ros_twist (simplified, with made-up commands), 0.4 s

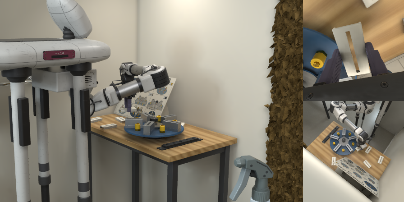R 640 146 112, 2 1 -100, 44 90 2, 40. Base. Camera -824 -1472 595, 70 69 -20, 70 -71 1

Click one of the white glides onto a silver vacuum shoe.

twist: {linear: {x: 0.022, y: -0.249, z: 0.040}, angular: {x: 0.04, y: -0.04, z: -0.94}}
gripper: {position: 0.030}
cmd_vel: {linear: {x: 0.000, y: 0.000}, angular: {z: 0.000}}
